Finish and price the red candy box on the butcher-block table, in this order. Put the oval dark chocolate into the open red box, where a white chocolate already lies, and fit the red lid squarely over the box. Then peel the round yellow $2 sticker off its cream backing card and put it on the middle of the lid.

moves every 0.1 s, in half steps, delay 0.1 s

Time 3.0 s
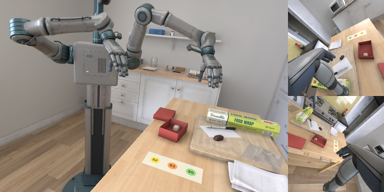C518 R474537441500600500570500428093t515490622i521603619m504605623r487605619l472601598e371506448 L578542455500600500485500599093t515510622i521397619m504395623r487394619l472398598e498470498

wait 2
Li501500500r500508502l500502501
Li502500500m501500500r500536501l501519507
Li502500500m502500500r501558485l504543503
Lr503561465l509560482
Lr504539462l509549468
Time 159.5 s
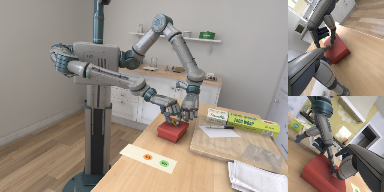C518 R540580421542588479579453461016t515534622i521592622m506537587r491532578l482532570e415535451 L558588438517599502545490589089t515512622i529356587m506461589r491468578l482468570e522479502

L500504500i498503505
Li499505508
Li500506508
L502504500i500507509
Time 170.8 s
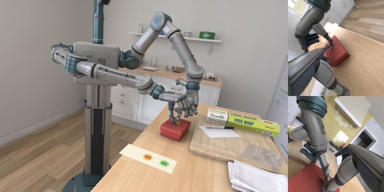C518 R550573419550583476575445464060t517489622i521592622m506537587r491532578l482532570e423536457 L559585443517598503546490588088t515512622i526357588m506461589r491468578l482468570e521477505

L500504500i500503504
Li501504506
Li502504506
L500502500i503505506
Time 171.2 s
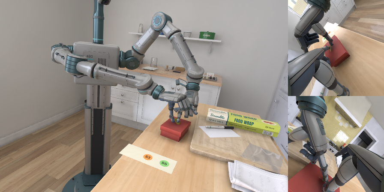C518 R550573420550583476575445464061t517488622i521592622m506537587r491532578l482532570e423536457 L559586443517599503546490588087t515512622i526359591m506461589r491468578l482468570e521477505

Rt500501500 Li504506506
Li505503504
Li505503503
Li504502502
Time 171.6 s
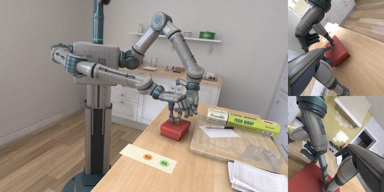C518 R550573420550583476575445464061t517488621i521592622m506537587r491532578l482532570e423537457 L559585443517599502545490589086t515512622i527360593m506461589r491468578l482468570e522477506

R498500500 Li504498497
R496500501 L498504502i503496494
R496500501 Li502496494
R496500501 Li499496494
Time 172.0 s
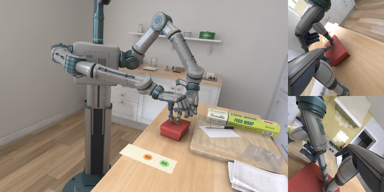C518 R550573420550583476575445464061t517488621i521592622m506537587r491532578l482532570e423537456 L559586443517599502545490589088t515512622i529357589m506461589r491468578l482468570e522477506

R496500501 Li498497495
R496500501 L500502500i496499498
R496500501 Li498503505
R496500499 Li499506508
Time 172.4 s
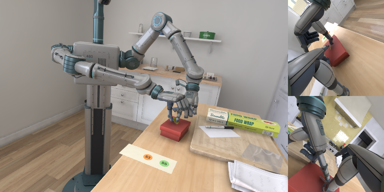C518 R549573420550583476575445464060t517489622i521592622m506537587r491532578l482532570e422536456 L559586443517598503546490588090t515512622i526354584m506461589r491468578l482468570e521477505

R494500501 L502502500i501505507
R494500501
R494500501 L500502500
R494500501
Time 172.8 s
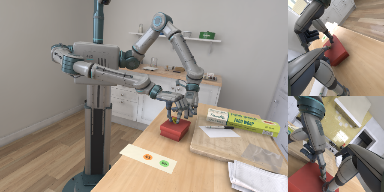C518 R548573420550583476575445464060t517489622i521592622m506537587r491532578l482532570e420536455 L559587443517598503546490588087t515512622i527360592m506461589r491468578l482468570e522477505

R492500501 L500502500
R494500501 L500502500
hold
R500500502 L500502500i500501501
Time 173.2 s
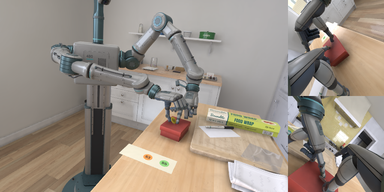C518 R546573420550583476575445464060t517489622i521592622m506537587r491532578l482532570e419536454 L559587443517598503546490588087t515512622i527360592m506461589r491468578l482468570e522477505

hold
L500502500i500501502
L500504500
Li500502503
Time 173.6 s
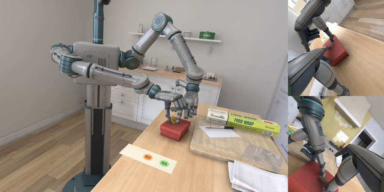C518 R546573420550583476575445464060t517489622i521592622m506537587r491532578l482532570e419536454 L559587443517599502546490588087t515512622i527359592m506461589r491468578l482468570e522478505

hold
L500502498i500501501
Li501498497
R500498500 L500504500i501496494
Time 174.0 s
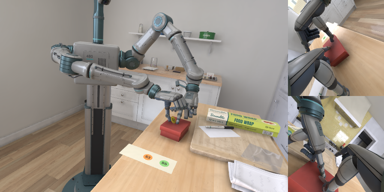C518 R546573420550583476575445464060t517489622i521592622m506537587r491532578l482532570e419536454 L559587443517599502546490588087t515512622i527359592m506461589r491468578l482468570e523478505

R500496500 L500506500i502496494
R496496499 L496504499
R490498497 L490500497i500503503
R483498494 L483498496i499505507
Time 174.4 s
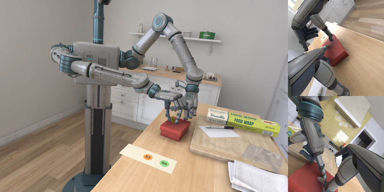C518 R546573420550583476575445464060t517489622i521592622m506537587r491532578l482532570e418536453 L558588443517599503546490588089t515512622i528355586m506461589r491468578l482468570e523478505

R479500493 L479500495i498506508
R477500493 L475502494i499506509
R475500494 L473502494i500507509
R477500493e474504488 L473504494i503508509
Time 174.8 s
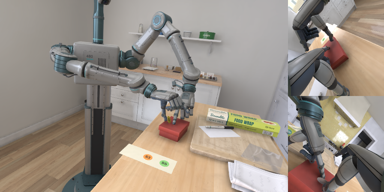C518 R542572419550583476575445464060t517489622i521592622m506537587r491532578l482532570e414535451 L554588442517599502546490589087t515512622i525359592m506461589r491468578l482468570e521477506

R479500493e476506489 L473506494i507505505
R483502494 L479506495i511499498
R487502496 L486506498i512497495
R493502497 L492498499i511497494
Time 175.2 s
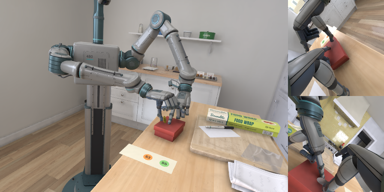C518 R537572418550583476575444464060t517489622i521592622m506537587r491532578l482532570e409536448 L549587440516599501545491589086t515512622i527361594m506461589r491468578l482468570e520476506

L496488501i505497494
L498478500i496499498
L500474500i492501503
L500482500i492502505
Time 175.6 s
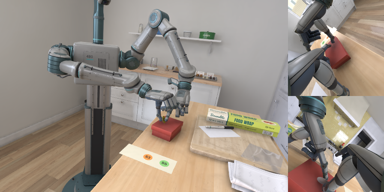C518 R536573418550583476575445464060t517489622i521592622m506537587r491532578l482532570e408536448 L548585440517599502546490588088t515512622i535357587m506461589r491468578l482468570e517474506

R500500500
hold
L502500500i499501501
hold
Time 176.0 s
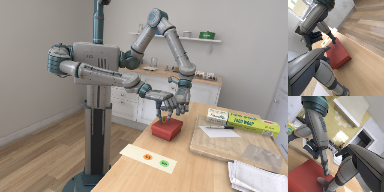C518 R536572418550583476575445464060t517489622i521592622m506537587r491532578l482532570e408536448 L548583440517598503546490588087t515512622i527359592m506461589r491468578l482468570e515473506

hold
R502494502497500496500 L509494509
R504488501497498492500 L521490517e499496504
R508484501494498487500 L525488521
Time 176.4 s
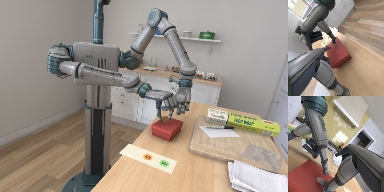C518 R536572418551583475575444464060t517489622i521592622m506537587r491532578l482532570e408537448 L549582441517598503546489588087t515512622i527360592m506461589r491468578l482468570e515473507

R510480501492500485500 L525488521
R514484502491500483500 L521490517
R518490501493500483500 L516490512
R516502500496500488500 L509494507
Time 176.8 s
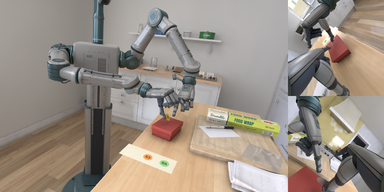C518 R539568418560574471567433469060t517489622i521592622m506537587r491532578l482532570e407543448 L554579446517598503546490588087t515512622i527360592m506461589r491468578l482468570e516472509

R512510496
R508512499501500504500
R504514499503500510500
R502512500506500511500
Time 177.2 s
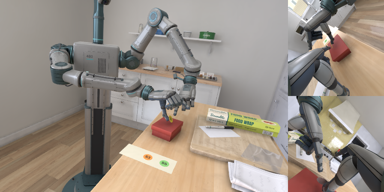C518 R542570418561574471567432469060t517489622i521592622m506537587r491532578l482532570e410547450 L555579446517598503546490588087t515512622i527360592m506461589r491468578l482468570e516472509

R498510500505500509500
R498508502503500510500
R498508502503500510500
R498508502503500510500
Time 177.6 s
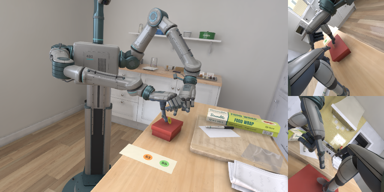C518 R541572418555579474571439467060t517489622i521592622m506537587r491532578l482532570e411541450 L555579446517598503546490588087t515512622i527360592m506461589r491468578l482468570e516472509

R498508500503500508500
R500506500503500506500
R500506500503500506500
hold
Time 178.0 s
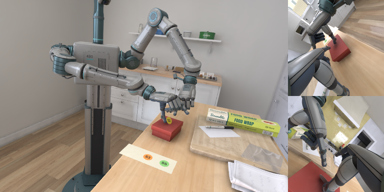C518 R541574418552582475574443465060t517489622i521592622m506537587r491532578l482532570e413537450 L555579446517598503546490588087t515512622i527360592m506461589r491468578l482468570e516472509

hold
hold
hold
hold
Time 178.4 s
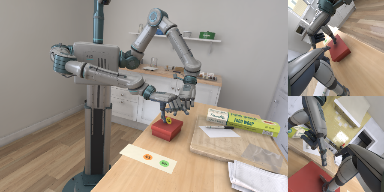C518 R541574418550583476575444465060t517489622i521592622m506537587r491532578l482532570e413536450 L555579446517598503546490588087t515512622i527360592m506461589r491468578l482468570e516472509

hold
hold
hold
hold
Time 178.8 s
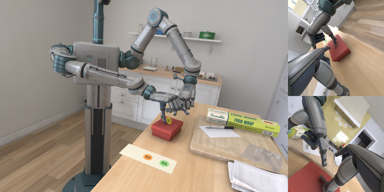C518 R541574418550583476575444465060t517489622i521592622m506537587r491532578l482532570e413536450 L555579446517598503546490588087t515512622i527360592m506461589r491468578l482468570e516472509

hold
hold
hold
hold
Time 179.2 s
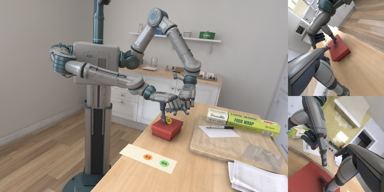C518 R541574418550583476575444465060t517489622i521592622m506537587r491532578l482532570e413536450 L555579446517598503546490588087t515512622i527360592m506461589r491468578l482468570e516472509

hold
hold
hold
hold
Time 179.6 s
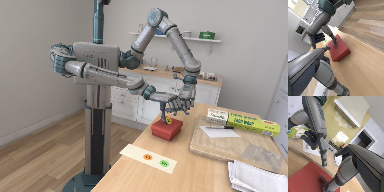C518 R541574418550583476575444465060t517489622i521592622m506537587r491532578l482532570e413536450 L555579446517598503546490588087t515512622i527360592m506461589r491468578l482468570e516472509

hold
hold
hold
hold
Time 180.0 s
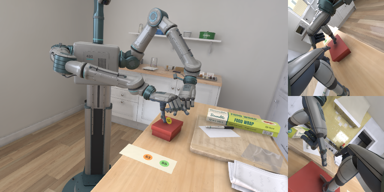C518 R541574418550583476575444465060t517489622i521592622m506537587r491532578l482532570e413536450 L555579446517598503546490588087t515512622i527360592m506461589r491468578l482468570e516472509

hold
hold
hold
hold
